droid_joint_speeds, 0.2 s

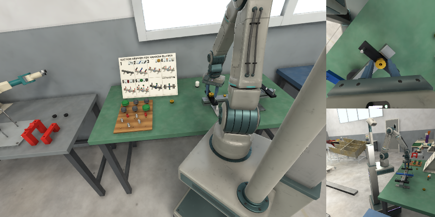R joints 61 16 12 132 -6 32 -140, 290 -274 921, 0 0 -100, 99 10 0, 40. Torso joints 514. Base. Camera -33 451 1451, 56 -54 -63, -74 -66 -9

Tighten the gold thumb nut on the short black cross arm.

[0.00, 0.00, 0.00, 0.00, 0.00, 0.00, -0.01, 0.98, 0.000, 0.000, 0.000, 0.00]
